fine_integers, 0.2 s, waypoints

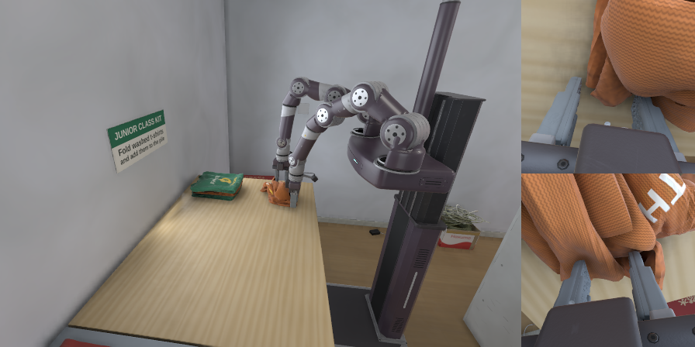R 426 -280 58, -2 1 -100, 98 -22 -2, 42. L 355 -121 23, -1 0 -100, -13 -99 0, 54. Base. Camera 400 965 647, 10 -91 -40, -99 -12 2
42551,-27998,5790,-24398,-19533,113,4169,35534,-12111,2300,31336,-1975,-118,5364,0,0,0

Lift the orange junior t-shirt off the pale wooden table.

42544,-28053,5075,-24442,-19536,71,4169,35430,-12134,1605,31307,-1975,-67,5364,-4,-2,-1
